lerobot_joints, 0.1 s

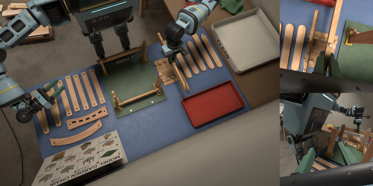R joints 109 72 -117 81 -8 105 -143, 354 -367 210, -45 89 -5, 82 44 38, 60. L joints 97 59 -77 131 -111 90 70, 428 243 170, 29 1 -96, 0 -100 -1, 11. Torso joints 451. Base. Camera 782 -126 1112, -25 13 -96, 38 93 3
{"right_j1.pos": 108.7, "right_j2.pos": 71.8, "right_j3.pos": -116.9, "right_j4.pos": 80.7, "right_j5.pos": -7.8, "right_j6.pos": 105.1, "right_j7.pos": -143.5, "right_grip.pos": 54, "left_j1.pos": 96.8, "left_j2.pos": 58.9, "left_j3.pos": -77.1, "left_j4.pos": 131.1, "left_j5.pos": -111.1, "left_j6.pos": 90.0, "left_j7.pos": 70.2, "left_grip.pos": 10, "t1.pos": 450.7, "forward.pos": 0.0, "left.pos": 0.0, "turn_left.pos": 0.0}

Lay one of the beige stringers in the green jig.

{"right_j1.pos": 108.8, "right_j2.pos": 71.9, "right_j3.pos": -116.9, "right_j4.pos": 80.8, "right_j5.pos": -7.8, "right_j6.pos": 105.1, "right_j7.pos": -143.4, "right_grip.pos": 54, "left_j1.pos": 98.6, "left_j2.pos": 57.0, "left_j3.pos": -75.7, "left_j4.pos": 130.9, "left_j5.pos": -108.6, "left_j6.pos": 92.6, "left_j7.pos": 71.4, "left_grip.pos": 0, "t1.pos": 450.6, "forward.pos": 0.0, "left.pos": 0.0, "turn_left.pos": 0.0}
